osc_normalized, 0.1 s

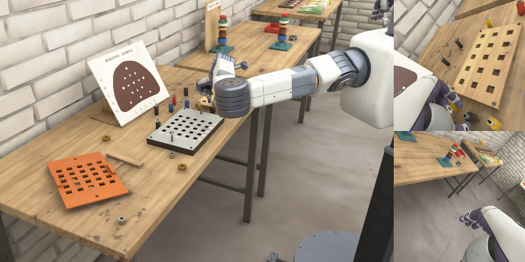R 398 -341 328, 0 0 -100, 88 -48 0, 96, tips 15 -12 123, 21 106 124, 4 106 125, -13 107 122, -28 104 102. L 500 403 62, 0 0 -100, -100 3 0, 14, tips 15 -27 124, 15 -68 126, 6 -44 75, -10 -40 66, -22 -39 59. Base. Camera -732 1107 726, 77 -40 -49, -46 -89 0

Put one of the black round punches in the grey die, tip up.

[0.000, 0.000, 0.000, 0.000, 0.000, 0.000, -1.00, 0.000, 0.000, 0.000, 0.000, 0.000, 0.000, 0.000, 0.000, 0.000, 0.000, 0.000, 0.000, 0.000, 0.000, 0.000, -0.004, 0.006, -0.033, 0.000, 0.000, 0.000, 0.69, 0.000, 0.000, 0.000, 0.000, 0.000, 0.000, 0.000, 0.000, 0.000, 0.000, 0.000, 0.000, 0.000, 0.000, 0.000, 0.000, 0.000, 0.000]
